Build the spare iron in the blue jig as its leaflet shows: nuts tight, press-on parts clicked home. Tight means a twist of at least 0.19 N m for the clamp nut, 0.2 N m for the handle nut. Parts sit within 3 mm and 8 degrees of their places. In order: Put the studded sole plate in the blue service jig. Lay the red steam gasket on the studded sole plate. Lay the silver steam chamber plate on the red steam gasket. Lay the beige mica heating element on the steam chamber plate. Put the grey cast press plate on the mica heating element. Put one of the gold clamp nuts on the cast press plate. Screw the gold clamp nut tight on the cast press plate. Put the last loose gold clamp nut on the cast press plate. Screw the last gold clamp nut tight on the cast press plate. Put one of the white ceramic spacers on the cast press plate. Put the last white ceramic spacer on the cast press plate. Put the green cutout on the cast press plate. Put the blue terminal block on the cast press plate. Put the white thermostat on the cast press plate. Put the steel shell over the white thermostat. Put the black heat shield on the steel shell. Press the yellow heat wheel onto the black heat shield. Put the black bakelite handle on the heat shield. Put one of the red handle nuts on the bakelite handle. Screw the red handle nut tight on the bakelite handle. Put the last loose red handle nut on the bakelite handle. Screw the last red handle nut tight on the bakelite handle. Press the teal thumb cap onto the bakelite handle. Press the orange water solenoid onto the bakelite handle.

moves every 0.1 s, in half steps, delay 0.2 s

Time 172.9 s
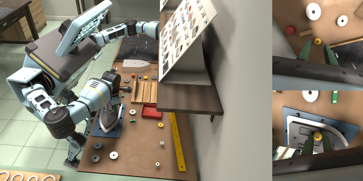C541 R470701444501600499518499402023e426650381 L557704572500600500418500557036e489654609

R500500500500398500500e502506501
R502500501500390500500
R500500500500388500500
R500500500500390500500e502508501
R500500500500390500500
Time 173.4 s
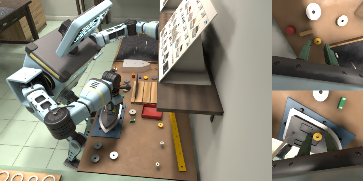C541 R470701444501600499574499433035e426653381 L557704572500600500418500557036e489654609

R500500500500390500500
R500500500500390500500e499506497
R500500500500406500465
R500500500500482500500
R500500500500564500500
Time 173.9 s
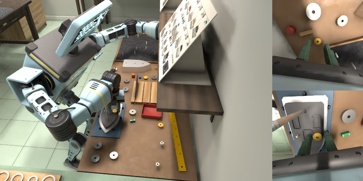C541 R470701444501600499593499536029e426655381 L557704572500600500418500557036e489654609

R502500501500604500500
R502500501500612500500e498488499
R502500501500612500500
R502500501500610500500
R502500501500610500500e496486498
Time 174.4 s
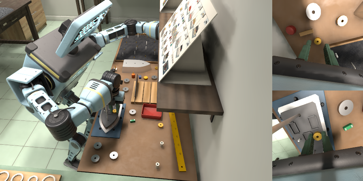C541 R470701444501600499593499464022e426653381 L557704572500600500418500557036e489654609

R502500501500610500500
R502500501500610500500
R502500501500604500500
R502500501499564497500
R502500501499522497500
